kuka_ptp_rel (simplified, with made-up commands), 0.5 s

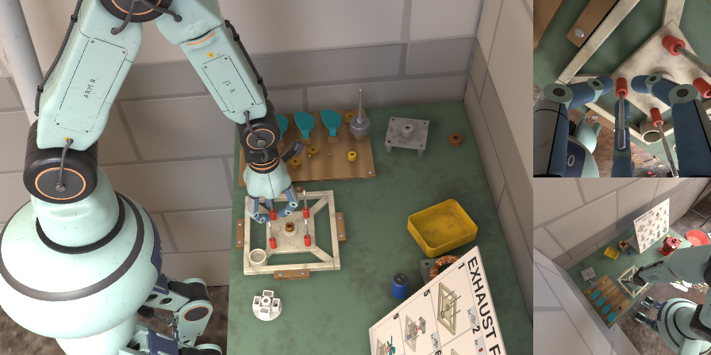R joints 5 20 136 1 15 84, 316 -29 29, 1 -1 -100, 1 -100 1, 24, tips 0 -20 147, 17 10 146, -17 10 146. Torso joints 274. Base. Camera 215 -779 1035, 8 64 -77, 96 -25 -10

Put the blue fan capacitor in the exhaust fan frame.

PTP_REL {A1 0.10, A2 -10.17, A3 -0.80, A4 -0.42, A5 10.99, A6 0.35}
GRIP(24.4)
